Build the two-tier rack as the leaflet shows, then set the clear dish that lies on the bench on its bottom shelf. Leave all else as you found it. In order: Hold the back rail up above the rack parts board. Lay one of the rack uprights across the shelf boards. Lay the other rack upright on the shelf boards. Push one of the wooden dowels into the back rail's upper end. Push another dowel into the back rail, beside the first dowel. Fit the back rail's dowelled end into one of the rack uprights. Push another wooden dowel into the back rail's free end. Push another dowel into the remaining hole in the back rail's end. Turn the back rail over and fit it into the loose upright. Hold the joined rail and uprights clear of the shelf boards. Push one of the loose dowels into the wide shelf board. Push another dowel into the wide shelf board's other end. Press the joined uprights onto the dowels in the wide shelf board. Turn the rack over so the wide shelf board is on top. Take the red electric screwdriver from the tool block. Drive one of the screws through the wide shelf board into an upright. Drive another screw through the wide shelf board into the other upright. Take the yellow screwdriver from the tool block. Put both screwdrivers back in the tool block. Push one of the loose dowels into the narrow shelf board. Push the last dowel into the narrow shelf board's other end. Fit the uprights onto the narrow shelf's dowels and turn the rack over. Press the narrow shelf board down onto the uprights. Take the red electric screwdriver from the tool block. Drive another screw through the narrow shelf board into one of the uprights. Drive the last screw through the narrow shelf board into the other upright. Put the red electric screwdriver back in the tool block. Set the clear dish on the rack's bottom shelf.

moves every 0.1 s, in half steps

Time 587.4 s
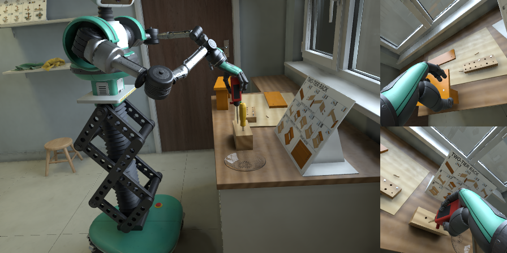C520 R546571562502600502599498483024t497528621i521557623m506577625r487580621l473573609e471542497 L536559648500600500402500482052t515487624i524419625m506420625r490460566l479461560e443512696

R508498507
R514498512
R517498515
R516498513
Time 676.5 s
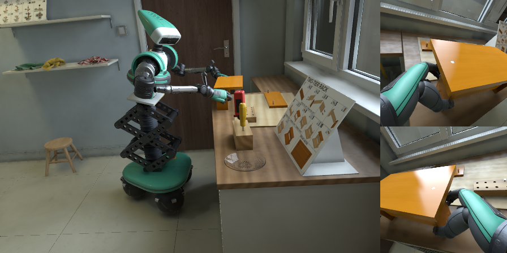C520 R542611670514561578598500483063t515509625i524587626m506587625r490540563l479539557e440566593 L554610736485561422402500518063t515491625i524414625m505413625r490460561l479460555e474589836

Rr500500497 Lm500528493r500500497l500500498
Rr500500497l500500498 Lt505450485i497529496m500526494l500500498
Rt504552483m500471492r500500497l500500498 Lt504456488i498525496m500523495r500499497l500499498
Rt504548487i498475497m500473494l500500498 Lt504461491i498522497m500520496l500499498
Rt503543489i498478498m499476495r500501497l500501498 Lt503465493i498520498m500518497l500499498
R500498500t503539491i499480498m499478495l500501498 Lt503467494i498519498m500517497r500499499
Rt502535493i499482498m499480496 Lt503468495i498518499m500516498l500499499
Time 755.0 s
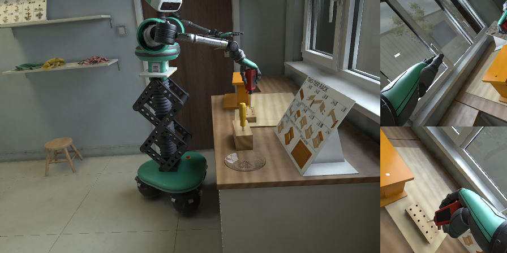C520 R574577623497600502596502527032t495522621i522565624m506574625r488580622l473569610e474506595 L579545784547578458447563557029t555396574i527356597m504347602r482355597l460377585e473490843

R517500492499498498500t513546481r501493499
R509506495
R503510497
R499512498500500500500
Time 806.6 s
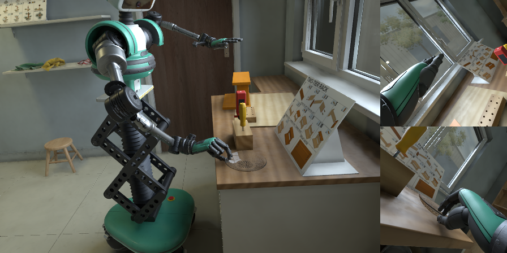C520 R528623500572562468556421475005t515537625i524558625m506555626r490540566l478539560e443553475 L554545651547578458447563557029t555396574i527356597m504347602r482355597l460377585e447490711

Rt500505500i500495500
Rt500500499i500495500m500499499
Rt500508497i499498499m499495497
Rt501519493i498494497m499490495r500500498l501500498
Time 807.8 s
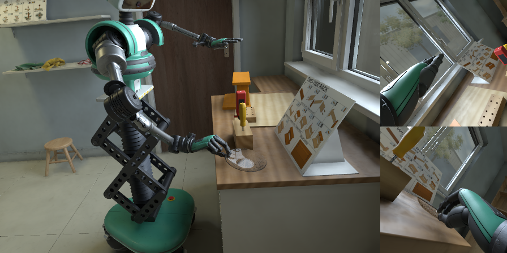C520 R528618500575557466552418477000t516541624i525554625m506553626r491540559l479539554e442552474 L554545651547578458447563557029t555396574i527356597m504347602r482355597l460377585e447490711

R498452501492500481500t502528487i496487495r500501498l500501498e502490493
R497448500492500481500e502488493
R498450501491500482500
R498456501492500483500i496486494m499484491r499501499l500501499
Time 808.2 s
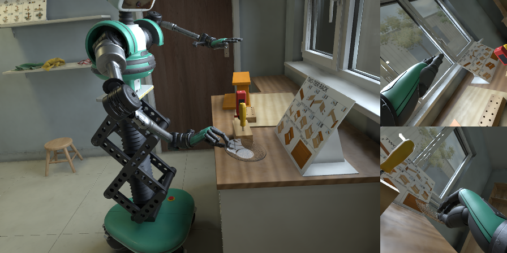C520 R528607501582545463541411482000t516541624i524555625m506553626r491541557l479540552e442550473 L554544651547578457448563557029t555396574i527356597m504347602r482355597l460377585e447490711

R498474501
hold
Rt503526488i498485493m499484490r500502499l500501499
hold
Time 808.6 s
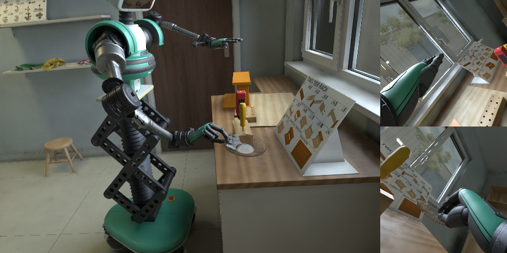C520 R528604501583541463538409484000t515541624i523555626m506553626r490542556l478541551e442550472 L554545651547578458447563557029t555396574i527356597m504347602r482355597l460377585e447490711

B499500500
B492502500
B480505501
B465508501
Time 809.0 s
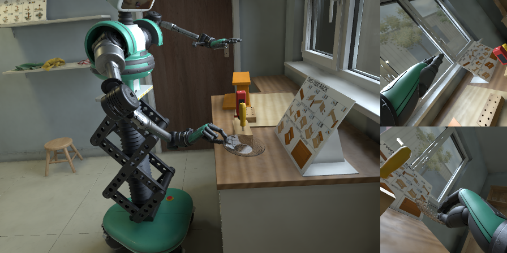C520 R525605502583542463538409484000t516541624i524554625m508553626r490543556l478542550e438550474 L551545652546578458447562557029t555396574i527356597m504347602r482355597l460377585e444490712

B454511502
B446514502
B443514502
B444513502
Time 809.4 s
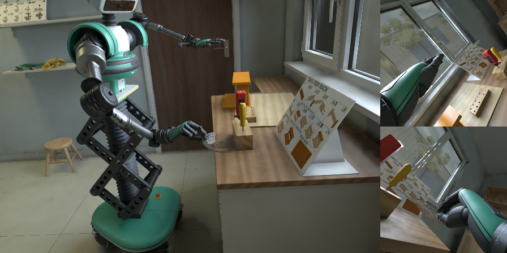C520 R504604512584541463538409484000t516541624i524554625m508553626r490543556l478542550e418550483 L529544663547577458447563557029t555396574i527356597m504347602r482355597l460377585e423490721

B450512502
B460510502
B473507501
R506502498500500500500 B487504500
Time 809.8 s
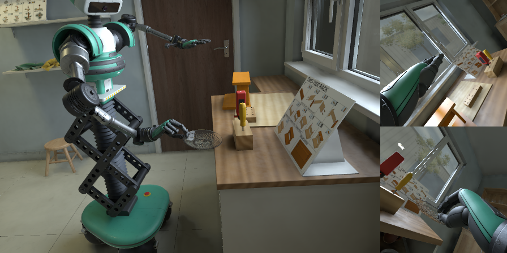C520 R487603520584540464537409484000t516541624i524554625m508553626r490543556l478542550e402550490 L511544671548577458447563556029t555396574i527356597m504347602r482355597l460377585e406490728

B497504500
B500507500
B500512500
B500518500
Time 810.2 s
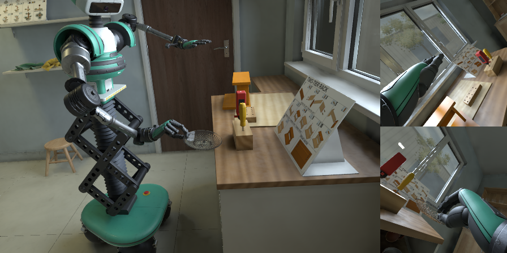C520 R488605522584541464538409484000t516541624i524554625m508553626r490543556l478542550e402550493 L513545672547578458447563557029t555396574i527356597m504347602r482355597l460377585e405490731

B500524500
B500529500
B500533500
B501538500
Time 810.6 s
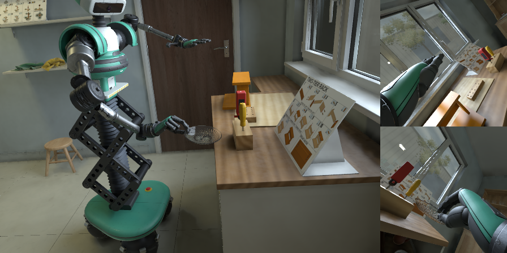C520 R490604534584541464537409484000t516541624i524554625m508553626r490543556l478542550e404550505 L514544685547578458447563557029t555396574i527356597m504347602r482355597l460377585e407490743

B501543499
R500498503 B500547499
B500550500
B500553500
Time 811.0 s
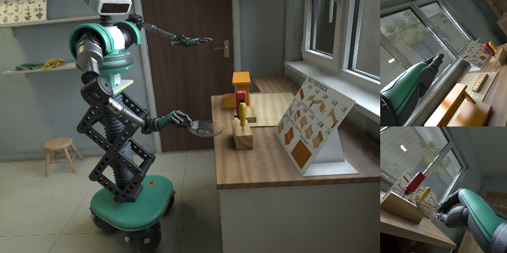C520 R493604553584541464537409484000t516541624i524554625m508553626r490543556l478542550e407550524 L517544704547578458447563557029t555396574i527356597m504347602r482355597l460377585e411490762

B500555499
B500558499
B500559500
B500560500
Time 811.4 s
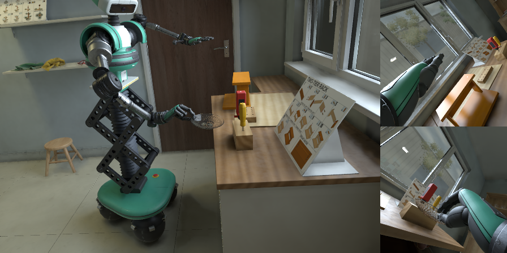C520 R497604577584541463537409484000t516541624i524554625m508553626r490543556l478542550e411550548 L521544728547578458447563557029t555396574i527356597m504347602r482355597l460377585e415490786

B500561500
B500561499
B500560499
B500559500
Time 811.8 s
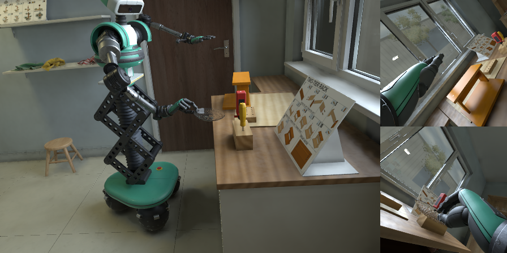C520 R501604602584541463537409484000t516541624i524554625m508552626r490543556l478542550e415550573 L526545753547578458447563557029t555396574i527356597m504347602r482355597l460377585e419490812

Rt501526488i497487494 B500558500
B500556499
B500553499
B500549500
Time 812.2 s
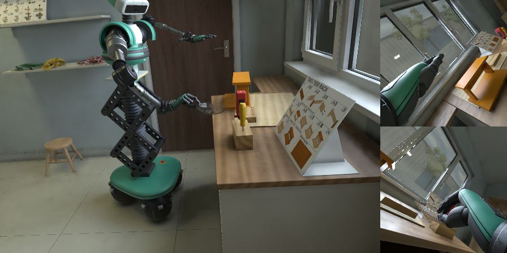C520 R505604626584541463537409484000t516541624i524554625m508552626r490543556l478542550e419550597 L530545777547577458447563557029t555396574i527356597m504347602r482355597l460377585e423490835

B500546500
B500542500
B500538500
B500533500
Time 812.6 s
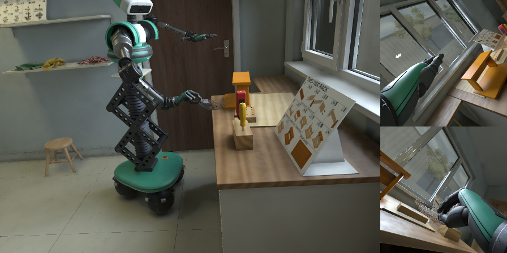C520 R508604644584541463537409484000t516541624i524554625m508552626r490543556l478542550e422550615 L533545795547577458447563557029t555396574i527356597m504347602r482355597l460377585e426490853

B500529499
B500523500
B500518500
B500512500
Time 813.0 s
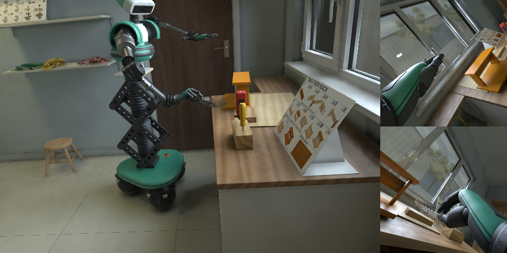C520 R510604654584541463537409484000t516541624i524554625m508552626r490543556l478542550e424550625 L535545805547577458447563557029t555396574i527356597m504347602r482355597l460377585e428490863

B500507500
hold
hold
hold
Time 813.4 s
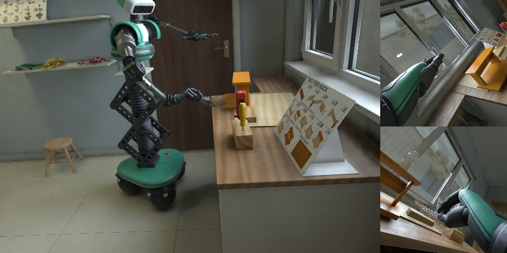C520 R510604656584541463537409484000t516541624i524554625m508552626r490543556l478542550e424550627 L535545806547578458447563557029t555396574i527356597m504347602r482355597l460377585e429490865

hold
hold
R505500529500496500500
R510502557500492500500
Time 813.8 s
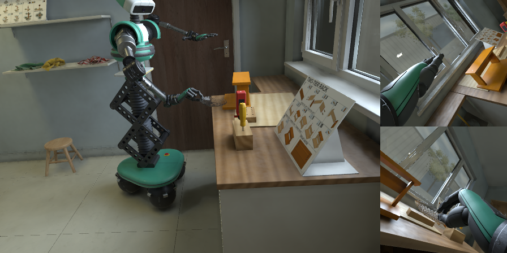C520 R510604658584541464538409484000t516541624i524554625m508552626r490543556l478542550e424550627 L535545806547578458447563557029t555396574i527356597m504347602r482355597l460377585e429490865

R515502576500490500500t502526488m496484490
R517502581500490500500
R515502586500488500500e531524532
R515502586500488500500e532522533
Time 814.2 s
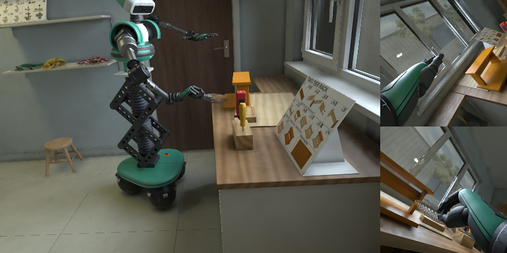C520 R514605675586541470539409487000t516541624i524554625m508552626r490543556l478542550e430556633 L535545806547578458447563557029t555396574i527356597m504347602r482355597l460377585e429490865

R516502584500488500500e529522536
R516502584500488500500e526522538
R514502581500488500500e524520540
R513502574500488500500e523518538
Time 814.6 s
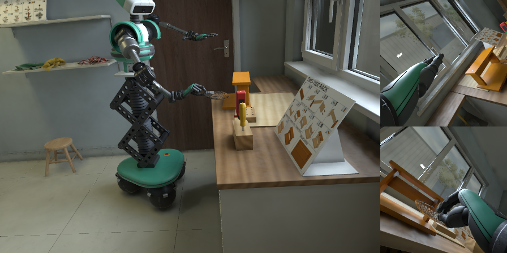C520 R517605693589541478540409491000t516541624i524554625m508552626r490543556l478542550e435561642 L535544806547578458447563557029t555396574i527356597m504347602r482355597l460377585e429490865

R513502567500490500500e520516535
R511502558500492500500e518514532
R509500549500492500500
R507500541502494499500
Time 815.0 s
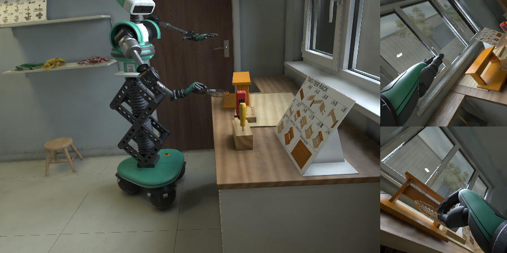C520 R520606706590541483540409493000t516541624i524554625m508552626r490543556l478542550e439564648 L535545806547578458447563557029t555396574i527356597m504347602r482355597l460377585e429490865

R504500525502496499500
hold
hold
hold
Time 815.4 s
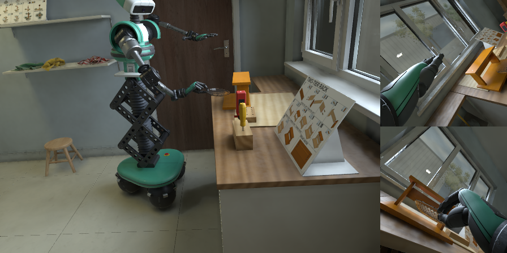C520 R521606709590540485540408493000t516541624i524554625m508552626r490543556l478542550e440565650 L535545806547578458447563557029t555396574i527356597m504347602r482355597l460377585e429490865

R527502499
R554506497
R569506493
R571506492e528492521
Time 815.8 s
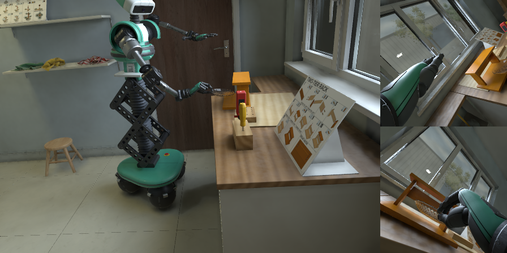C520 R530607708590540485540408493000t516541624i524554625m508552626r490543556l478542550e443564654 L535545806547578458447563557029t555396574i527356597m504347602r482355597l460377585e429490865

R567506490e529492523
R564506490e526492523
R557504490
R549502491
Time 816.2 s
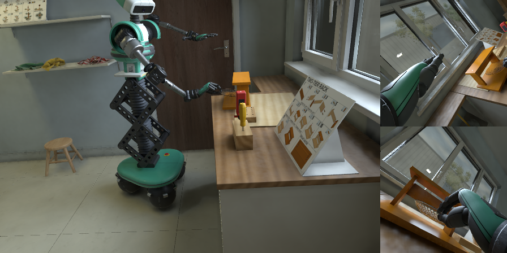C520 R544608706590540485539408494000t516541624i524554625m508552626r490543556l478542550e449563659 L535545806547578458447563557029t555396574i527356597m504347602r482355597l460377585e429490865

R541504493
R533504494500500503500
R519508498501500504500
R507514499501500507500
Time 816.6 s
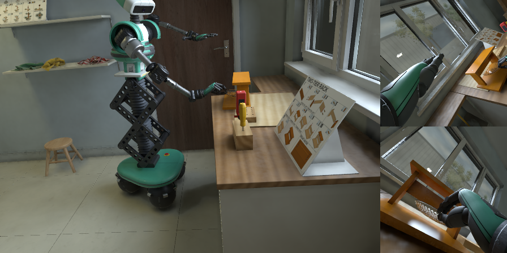C520 R551610705590542485541409493000t516541624i524554625m508552626r490543556l478542550e451563662 L535545806547578458447563557029t555396574i527356597m504347602r482355597l460377585e429490865

R500518500502500512500
R500518500501500514500
R502518499503500516500
R502516499504500517500
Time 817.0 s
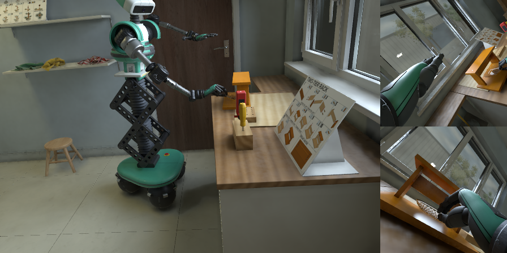C520 R551614705585550486550414492000t516541624i524553625m508552626r490543556l478542550e451563662 L535545806547578458447563557029t555396574i527356597m504347602r482355597l460377585e429490865

R502512499503500516500
R502508499501500514500i497489495m497484490
R502504499502500509500
hold
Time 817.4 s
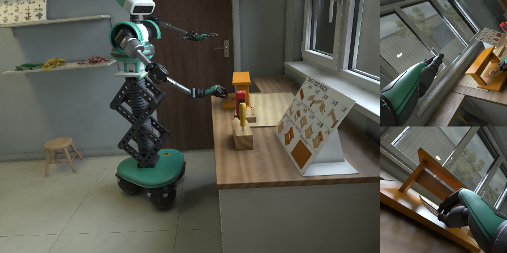C520 R551617705580559487558419491000t515540625i524553625m506552625r490543556l478542550e451562660 L535545806547578458447563557029t555396574i527356597m504347602r482355597l460377585e429490865

Rt503528487m499486492
hold
Rt502521492i498492497m499489495
Rt500507498i499497499m498496498
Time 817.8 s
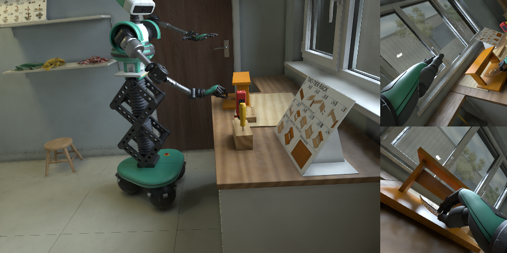C520 R551617705580559487558419491000t516540625i524553625m507552625r490543556l478542550e451562660 L535545806547578458447563557029t555396574i527356597m504347602r482355597l460377585e429490865

Rt500499500i500501500m499500500
Rm500501500
Rt500499500i500502500m500502500
Rt500499499i500503500m500503499
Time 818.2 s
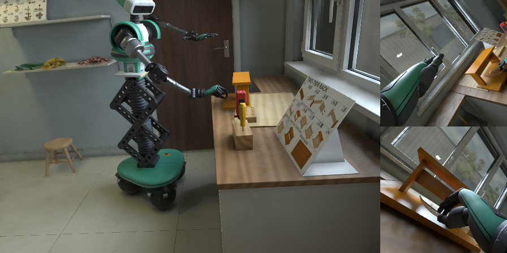C520 R551617705580559487558419491002t515537625i524555625m506553626r490543556l478542550e451562660 L535545806547578458447563557029t555396574i527356597m504347602r482355597l460377585e429490865

Rt500495499i500506500m500507499r500499501l500499501
Rt500491499i500510500m500511500r500499502l501497503
Ri500507501r500498506l500499504
Rt500496500r500499504l500499503
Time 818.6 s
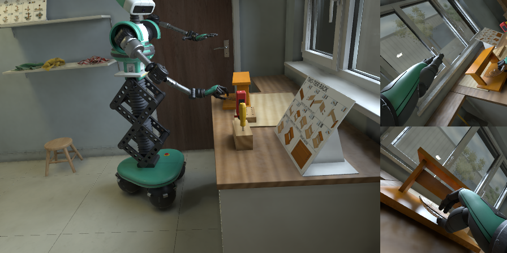C520 R551617705580559487558419491019t515530624i523564625m506564625r490542559l478540553e451562660 L535545806547578458447563557029t555396574i527356597m504347602r482355597l460377585e429490865

R498500501i500501500r500499507l501499505
R488500502m501500500l501499504
R475498504i500501500r500499503l501500504
R465494505r500500501e491498482
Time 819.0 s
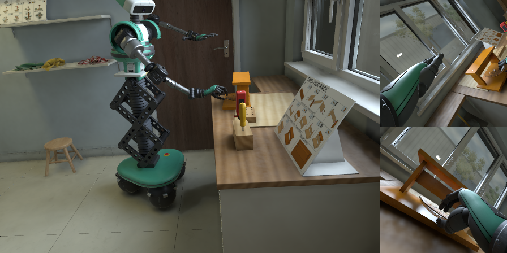C520 R549616705580559487558419490021t515529624i523565625m506565625r490540565l479539558e450563659 L535545806547578458447563557029t555396574i527356597m504347602r482355597l460377585e429490865

R461490506l500500501
R451484509
R438482506
R428476496
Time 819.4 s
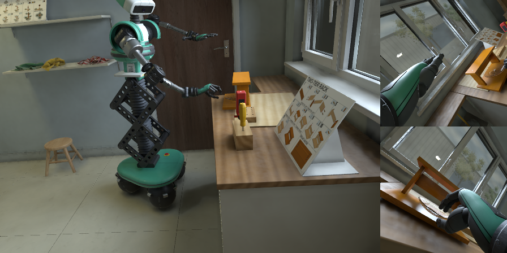C520 R538613707580559487558419490022t515529624i523565625m507565625r490540566l479539559e446562653 L535545806547578458447563557029t555396574i527356597m504347602r482355597l460377585e429490865

R419470483e467488447
R415468468e464480439
R418468458
R422470457
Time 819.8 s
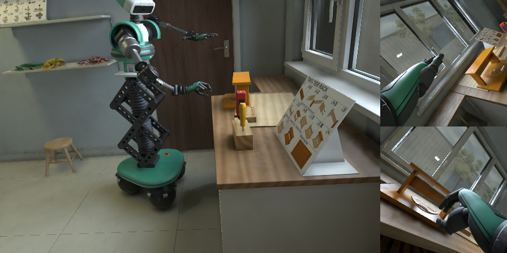C520 R521607701580559487558419490022t515529624i523565625m507565625r490540566l479539559e437559641 L535545806547578458447563557029t555396574i527356597m504347602r482355597l460377585e429490865

R429472460
R437476463
R442478467
R451480470e472474469
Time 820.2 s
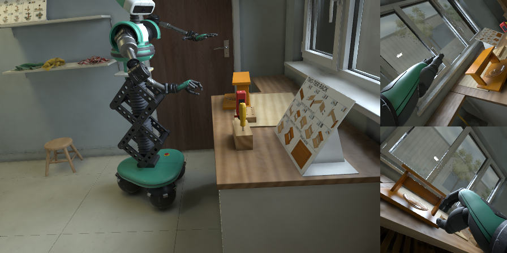C520 R507601694580559487558419490022t515529624i523565625m507565625r490540566l479539559e428554631 L535545806547577458447563557029t555396574i527356597m504347602r482355597l460377585e429490865

R458484477
R476490486
hold
hold
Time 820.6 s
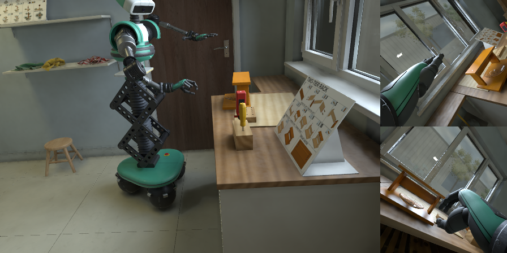C520 R501599690580559487558419490022t515529624i523565625m507565625r490540566l479539559e424550627 L535544806547578458447563557029t555396574i527356597m504347602r482355597l460377585e429490865

hold
R500498500
hold
hold
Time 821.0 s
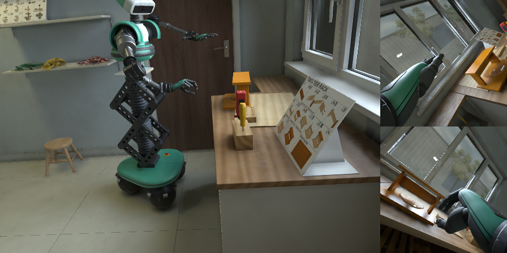C520 R501599690580559487558419490022t515529624i523565625m507565625r490540566l479539559e424551627 L535545806547578458447563557029t555396574i527356597m504347602r482355597l460377585e429490865

hold
hold
